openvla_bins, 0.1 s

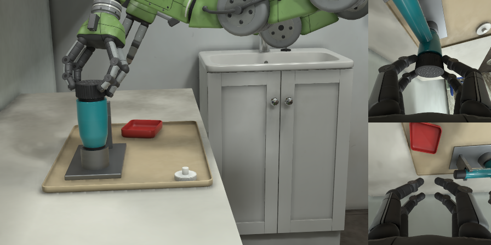R -146 -163 1311, -42 88 23, 2 26 -97, 21, tips 18 -19 146, 18 18 147, -18 18 147, -18 -18 147. L -182 -70 1080, -15 96 -22, 94 7 -33, 47, tips 19 31 146, 18 -32 146, -18 -32 147, -18 32 146. Base. Camera 384, -2 -97 -26

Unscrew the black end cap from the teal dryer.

128 128 128 128 128 128 42 128 128 128 128 128 128 128 128 128 128 128 128 128 128 128 128 129 128 106 128 130 128 128 126 128 128 125 128 128 130 128 128 128 128
